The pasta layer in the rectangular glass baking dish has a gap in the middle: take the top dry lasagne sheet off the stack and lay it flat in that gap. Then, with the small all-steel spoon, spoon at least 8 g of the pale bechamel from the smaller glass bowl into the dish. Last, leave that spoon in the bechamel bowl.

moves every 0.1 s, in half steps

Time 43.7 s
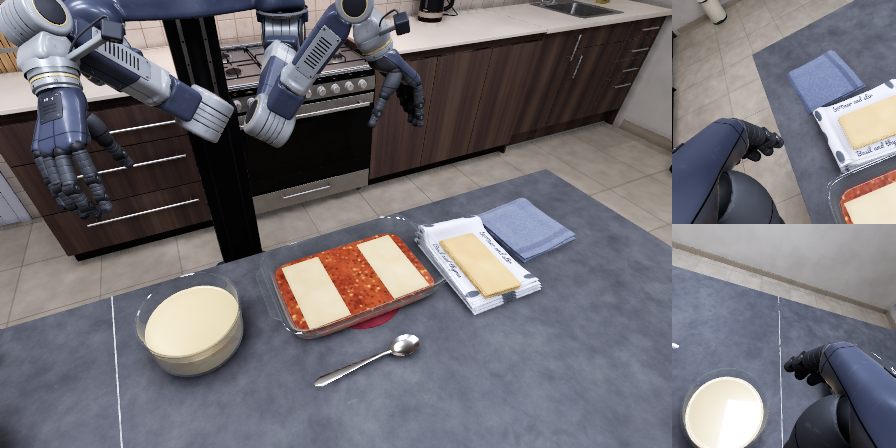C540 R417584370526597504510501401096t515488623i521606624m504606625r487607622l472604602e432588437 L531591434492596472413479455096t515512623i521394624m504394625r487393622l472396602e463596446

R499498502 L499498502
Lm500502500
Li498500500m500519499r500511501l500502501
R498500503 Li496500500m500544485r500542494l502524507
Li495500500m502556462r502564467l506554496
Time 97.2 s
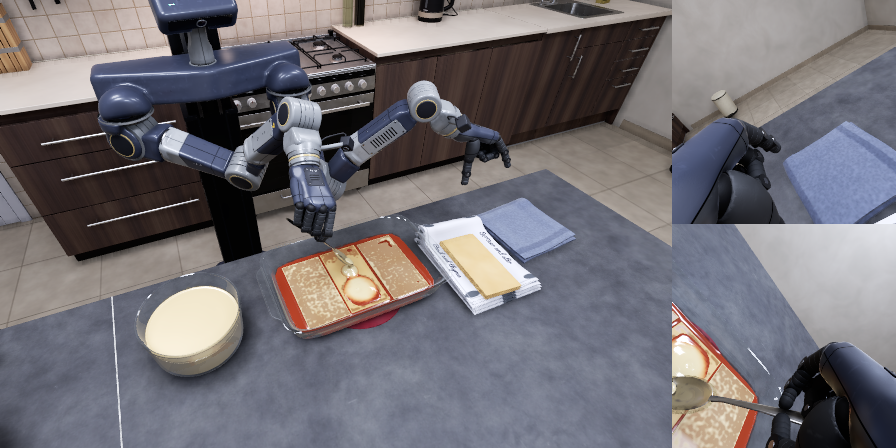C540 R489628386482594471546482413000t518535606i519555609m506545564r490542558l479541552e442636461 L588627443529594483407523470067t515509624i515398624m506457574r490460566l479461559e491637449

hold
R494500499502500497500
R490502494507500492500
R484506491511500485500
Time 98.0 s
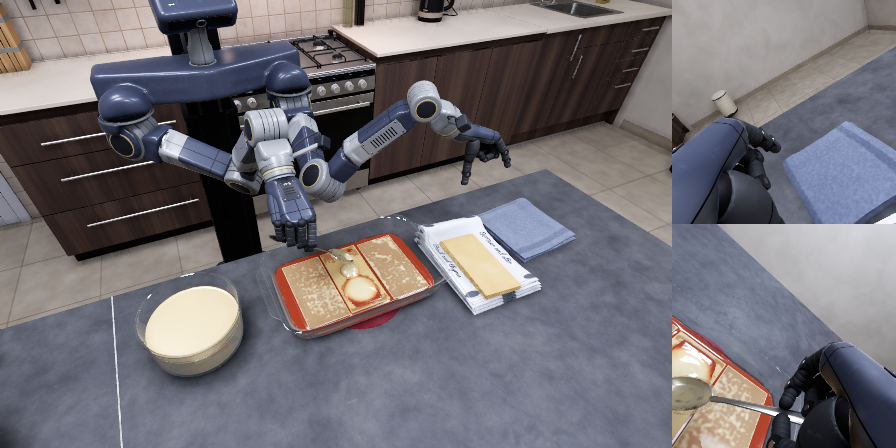C540 R483632382506599486542484410000t518534606i519555608m506544565r490542558l479541552e441639460 L588627443529594483407523470067t515509624i515398624m506457574r490460566l479461559e491637449

R468514484521500468500m500499503r500499502l500500502
R469514485521500468500l500499502e499502497
R469514485519502467500i501497498
R466514483518502469500
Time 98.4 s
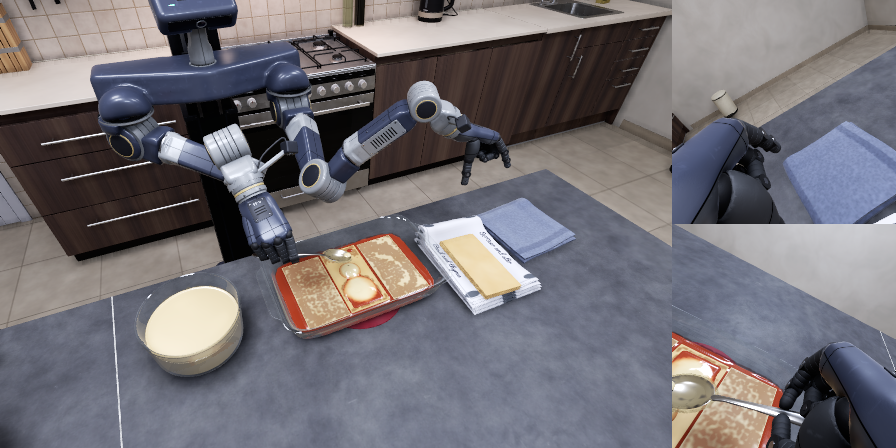C540 R478635379530595500538488408000t518534606i519555608m506543567r490541560l478540554e441640460 L588627443529594483407523470067t515509624i515398624m506457574r490460566l479461559e491637449

R459514479517502470500
R437508469513506477500
R417500460508510486500
R404494454505512491500e492486458
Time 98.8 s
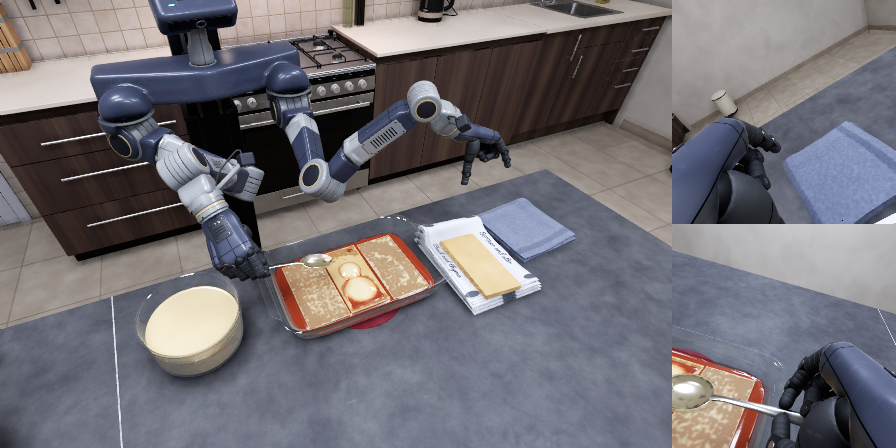C540 R464637372544590506531491405000t518534607i519554608m506543567r490541560l478540554e439641454 L588627443529594483407523470067t515509624i515398624m506457574r490460566l479461559e491637449

R400494454503512495500
R400494454502514497500
R401494452502514497500
R401492452502514497500
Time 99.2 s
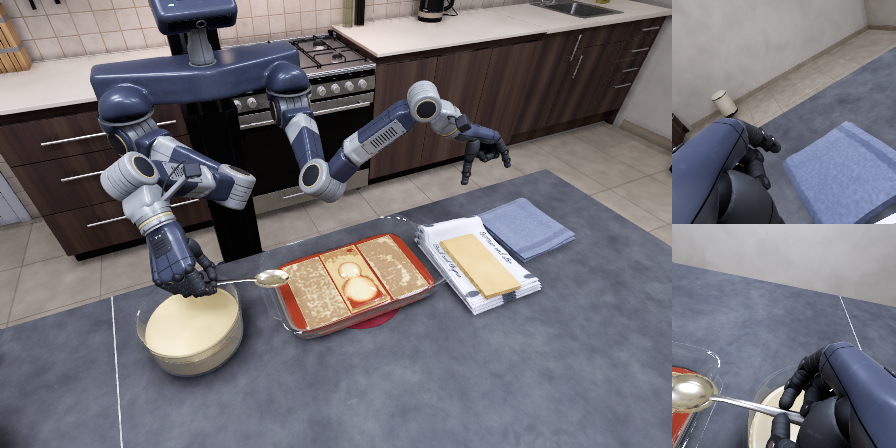C540 R443635361547588503521492403000t518534607i519554608m506543567r490541560l478540554e436638444 L588627443529594483407523470067t515509624i515398624m506457574r490460566l479461559e491637449

R401492452502514497500e474480441
R401492455502514497500e473478446
R408494459500512500500
R435496472495508513500
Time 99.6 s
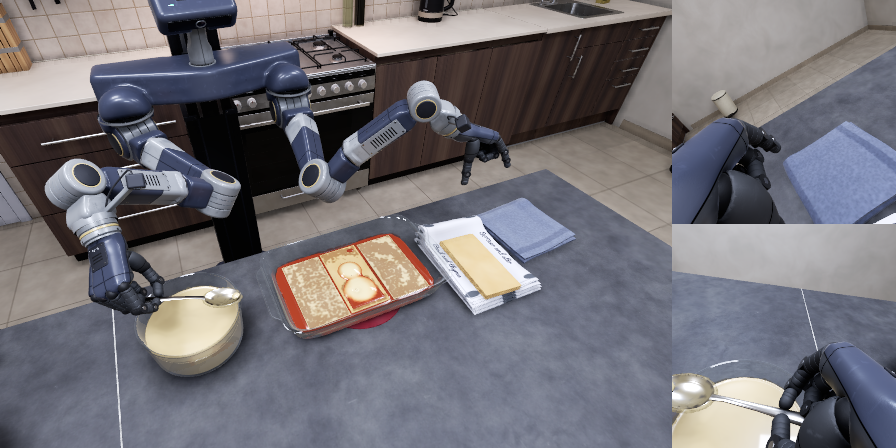C540 R423634351547588498512492401000t518534607i519554608m506543567r490541560l478540554e430634432 L588627443529594483407523470067t515509624i515398624m506457574r490460566l479461559e491637449

R465500485492504526500
R484502496490502533500
R493504500489502535500
R497504501490500533500
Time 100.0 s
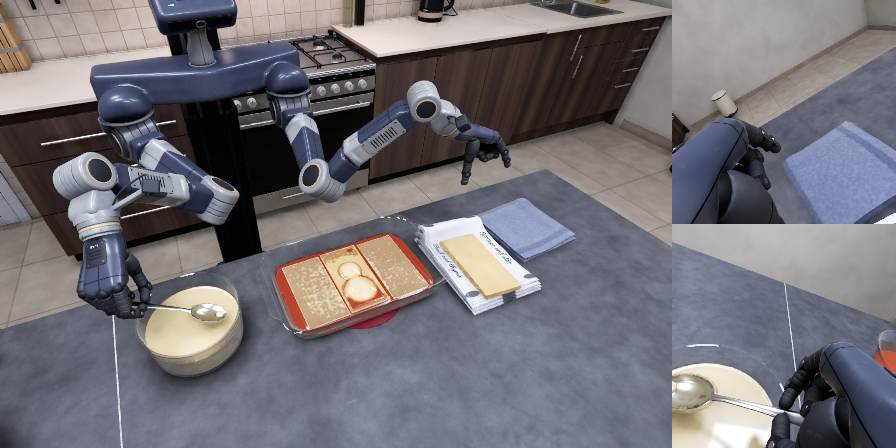C540 R419635350524597491513488402000t518534607i519554608m506543567r490541560l478540554e428638431 L588627443529594483407523470067t515509624i515398624m506457574r490460566l479461559e491637449

R497508501491500532500
R501520503493500521500
R505532503496500511500
R507534504499500506500
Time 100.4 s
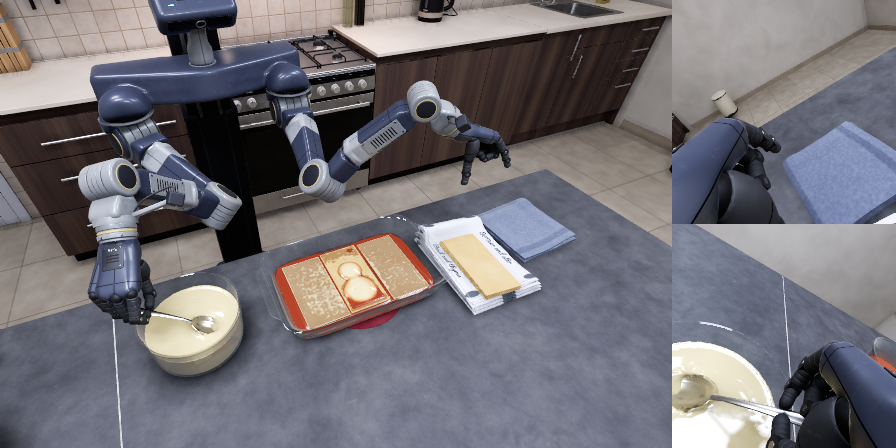C540 R419640350511599487515486402000t518534607i519554608m506543567r490541560l478540554e427645433 L588627443529594483407523470067t515509624i515398624m506457574r490460566l479461559e491637449

R505532503498500503500e502522517
R501526503499500502500
R498518503
R496508502
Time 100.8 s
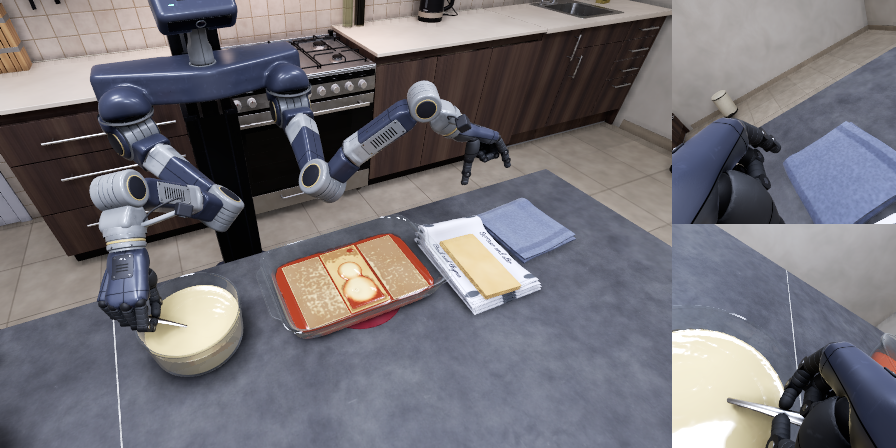C540 R420646350508599487515486402000t518534607i519554608m506543567r490541560l478540554e427649436 L588627443529594483407523470067t515509624i515398624m506457574r490460566l479461559e491637449

R499502502
hold
hold
hold
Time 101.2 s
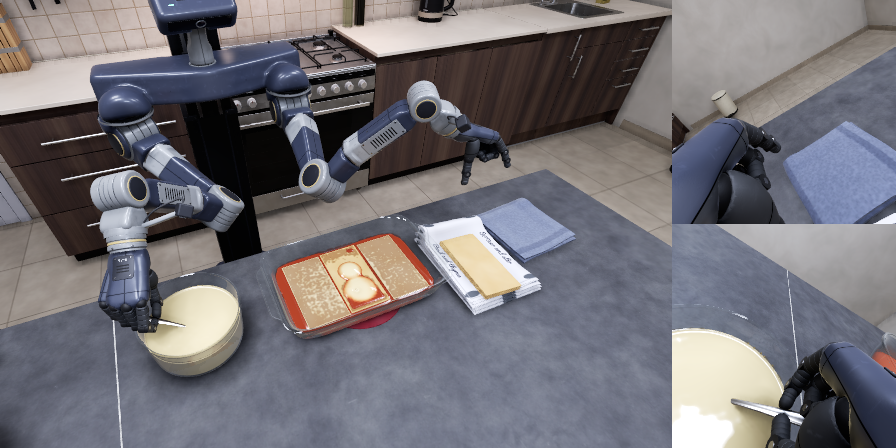C540 R420646350508599487515486402000t518534607i519554608m506543567r490541560l478540554e427649437 L588627443529594483407523470067t515509624i515398624m506457574r490460566l479461559e491637449

hold
hold
hold
hold
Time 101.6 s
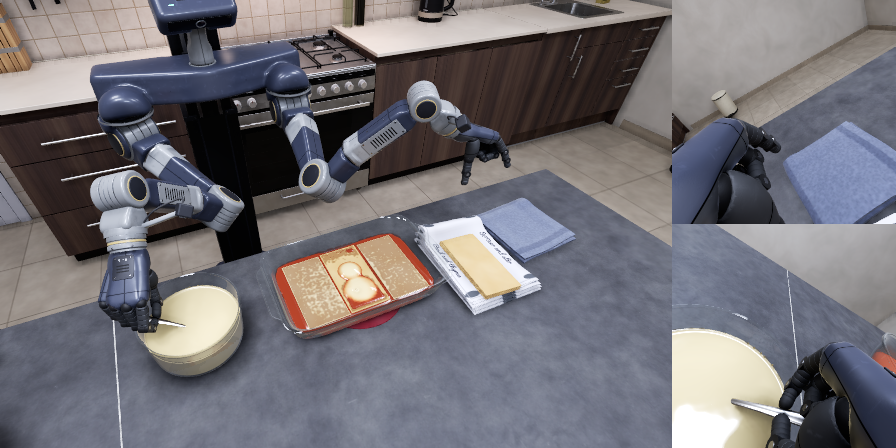C540 R420646350508599487515486402000t518534607i519554608m506543567r490541560l478540554e427649437 L588627443529594483407523470067t515509624i515398624m506457574r490460566l479461559e491637449

hold
hold
Rt500502499i500498499
Rt500501500i500499500
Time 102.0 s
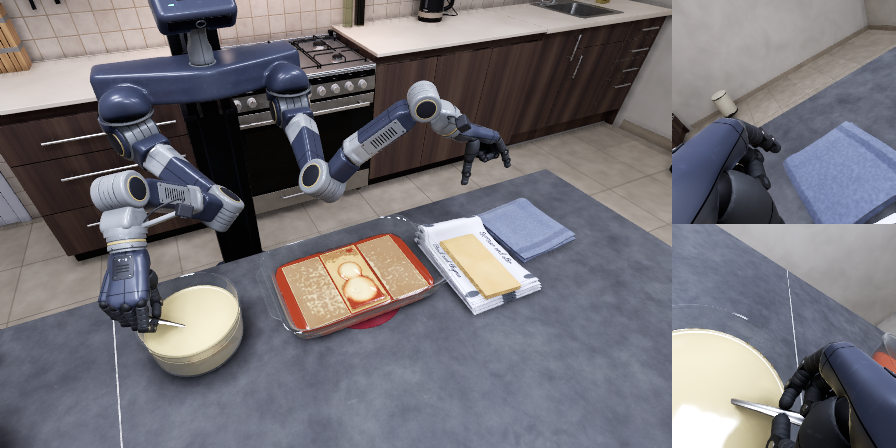C540 R420646350508599487515486402000t518534607i519554608m506543567r490541560l478540554e427649437 L588627443529594483407523470067t515509624i515398624m506457574r490460566l479461559e491637449

Rt500499500i500501500
Rt500497501i500503500
Rt500495501i500504500
Rt500494500i499507500m500500501r500500501
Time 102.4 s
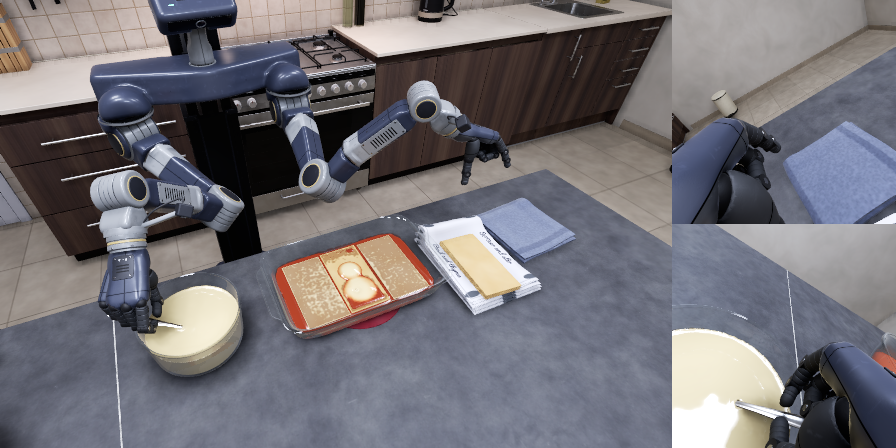C540 R420646350509599487515486402005t518530607i519558608m506544567r490541560l478540554e427649437 L588627443529594483407523470067t515509624i515398624m506457574r490460566l479461559e491637449

Rt499492499i498512499m500500504r500499503l500500502
Rt499496499m500500505r500499505l500500503
Rm500500505
Ri500502500
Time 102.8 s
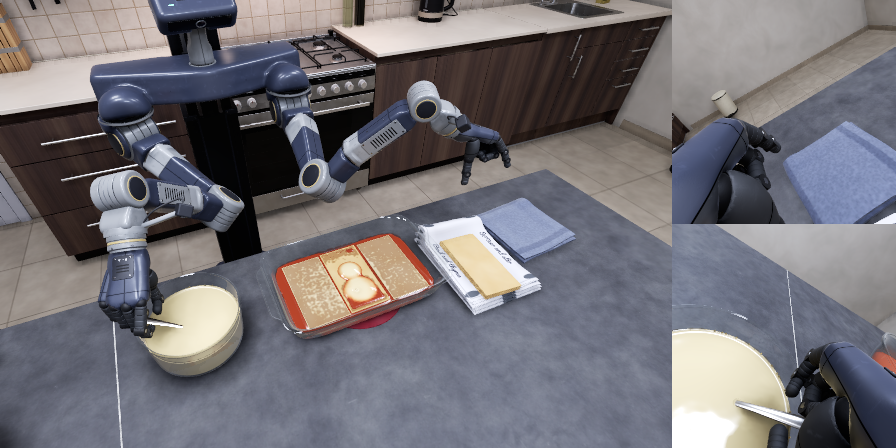C540 R420646350509599487515486402016t517525606i517568607m506543572r490540564l478540557e427649437 L588627443529594483407523470067t515509624i515398624m506457574r490460566l479461559e491637449

Rm500500502r500500502l501500502
hold
hold
Rl500499501
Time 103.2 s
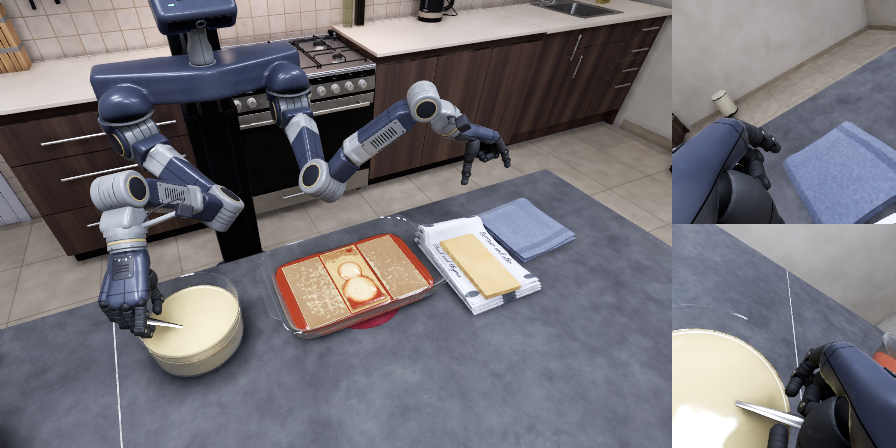C540 R420646350509599487515486402016t517525606i517569608m506543574r490540566l479540559e427649437 L588627443529594483407523470067t515509624i515398624m506457574r490460566l479461559e491637449

hold
hold
R499490502t499497500i499502500
R499480502t498490502i498511502
